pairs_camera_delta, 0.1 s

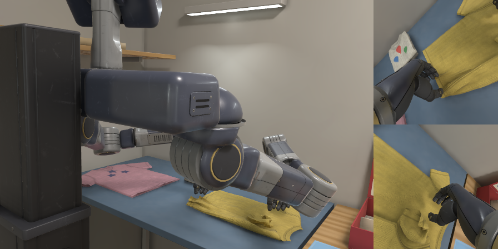R 298 282 1095, -17 98 -2, 59 12 80, 34, tips 15 22 124, 21 71 125, 4 71 125, -12 72 122, -28 74 109. L 51 250 1202, -21 97 -8, -57 -19 -80, 34, tips 15 -22 124, 21 -71 125, 4 -72 126, -13 -72 122, -27 -74 109. Base. Camera 484, 4 -99 -16

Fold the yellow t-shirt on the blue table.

R: position x=+6 y=-11 z=+6 rotation rx=+3.7 ry=+0.5 rz=-2.4 thumb thumb_x=+0 thumb_y=-1 thumb_z=-1 index index_x=+0 index_y=+0 index_z=+0 middle middle_x=+0 middle_y=+0 middle_z=+0 ring ring_x=+0 ring_y=+0 ring_z=+0 little little_x=+0 little_y=+0 little_z=+0 | L: position x=+3 y=-10 z=+4 rotation rx=+4.5 ry=+0.7 rz=-3.4 grip=-1 thumb thumb_x=+0 thumb_y=+0 thumb_z=+0 index index_x=+0 index_y=+0 index_z=+0 middle middle_x=+0 middle_y=+0 middle_z=+0 ring ring_x=+0 ring_y=+0 ring_z=+0 little little_x=+0 little_y=+0 little_z=+0 | base forward=+0 left=+0 turn_left=+0.0
